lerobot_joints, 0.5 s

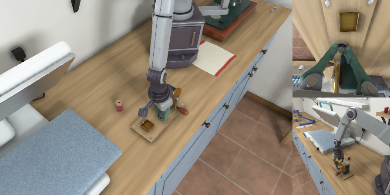R joints 19 61 98 12 29 -149, 390 -114 903, -9 13 -99, -88 -48 1, 19. Camera 875 -217 1569, -65 6 -76, 9 100 0
{"j1.pos": 19.3, "j2.pos": 60.7, "j3.pos": 98.4, "j4.pos": 11.9, "j5.pos": 28.6, "j6.pos": -148.7, "grip.pos": 19}

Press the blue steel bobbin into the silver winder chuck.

{"j1.pos": 19.3, "j2.pos": 61.4, "j3.pos": 98.2, "j4.pos": 12.1, "j5.pos": 28.2, "j6.pos": -148.9, "grip.pos": 14}
